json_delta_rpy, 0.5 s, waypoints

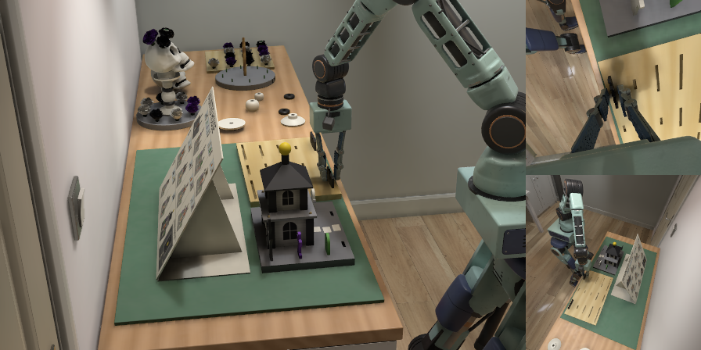R 353 -328 56, 0 -1 -100, 100 5 0, 21. Base. Camera 639 1455 918, -6 -90 -43, -100 8 -4

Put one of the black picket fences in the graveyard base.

{"arm": {"position": {"x": 0.0, "y": 0.3, "z": -2.9}, "rotation": {"roll": -0.2, "pitch": -0.2, "yaw": 0.0}, "grip": 0.00}}
